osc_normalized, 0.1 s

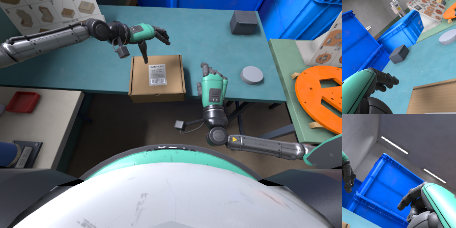R 392 -105 169, 86 6 -50, 51 -6 86, 33, tips 15 13 125, 15 80 125, 7 44 74, -10 40 66, -22 39 60. L 533 60 148, 20 -31 -93, -51 78 -37, 96, tips 15 12 123, 21 -105 125, 4 -107 125, -12 -107 121, -28 -105 102. Base. Head 0 63. Camera 89 0 535, 39 0 -92, 0 -100 0

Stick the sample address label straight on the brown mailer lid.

[0.000, 0.000, 0.000, 0.000, 0.000, 0.000, 0.31, 0.000, 0.000, 0.000, 0.000, 0.000, 0.000, 0.000, 0.000, 0.000, 0.000, 0.000, 0.000, 0.000, 0.000, 0.000, 0.000, 0.000, 0.000, 0.000, 0.000, 0.000, -1.00, 0.000, 0.000, 0.000, 0.000, 0.000, 0.000, 0.000, 0.000, 0.000, 0.000, 0.000, 0.000, 0.000, 0.000, 0.000, 0.002, 0.000, 0.000, 0.000, 0.000]
